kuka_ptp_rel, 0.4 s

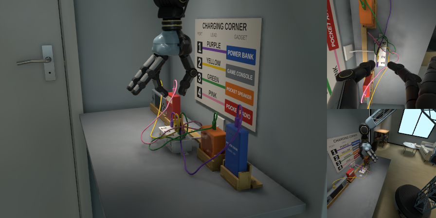R joints -22 58 26 79 -29 50 -148, 687 492 185, 1 0 -100, -91 -42 -1, 32, tips 0 -29 176, 30 125 157, 0 26 178, -30 125 157. Torso joints 634. Camera 773 -483 393, -11 96 -27, 99 11 -2

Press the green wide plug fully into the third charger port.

PTP_REL {A1 1.12, A2 -9.74, A3 0.18, A4 14.81, A5 1.45, A6 -4.89, A7 3.67}
GRIP(50.1)
SET_thumb({thumb_x 0.0, thumb_y -8.4, thumb_z 0.1})
SET_middle({middle_x 0.0, middle_y 8.6, middle_z 0.2})
SET_torso({t1 -1.3})
